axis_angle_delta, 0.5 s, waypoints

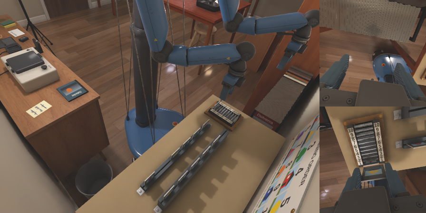R 422 5 142, 0 0 -100, 0 -100 0, 49. L 528 367 205, 0 0 -100, 0 -100 0, 94. Base. Camera 626 -699 739, -44 52 -73, 72 69 5

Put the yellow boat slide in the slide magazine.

right position: -0.8 1.0 -4.0; rotation: 0.73 -0.68 0.03 0.4; gripper: 4.5
left position: 0.0 0.0 0.0
base: 0.0 0.0 0.0
